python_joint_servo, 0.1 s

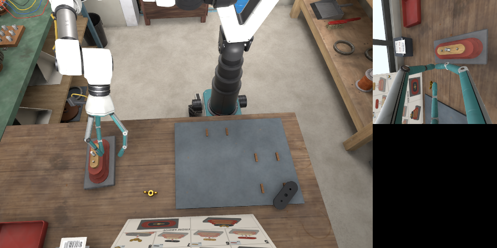R joints 81 103 -78 115 -109 57 54, 492 -538 135, 56 -19 -81, -64 51 -57, 33, tips 0 -6 199, 6 4 199, -48 28 199. Torso joints 305. Base. Camera 800 -266 822, -49 1 -87, 8 100 -3
arm.servo_j([1.405, 1.796, -1.363, 2.011, -1.910, 0.997, 0.948])
arm.gripper.move(0.033)
arm.move_thumb(0.000, -0.006, 0.199)
arm.move_index(0.006, 0.004, 0.199)
arm.move_middle(-0.048, 0.028, 0.199)
torso.move(0.305)
base.move(0.000, 0.000, 0.000)

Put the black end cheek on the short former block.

arm.servo_j([1.411, 1.647, -1.298, 2.141, -2.085, 1.207, 1.298])
arm.move_index(0.006, 0.003, 0.199)
arm.move_middle(-0.049, 0.028, 0.199)
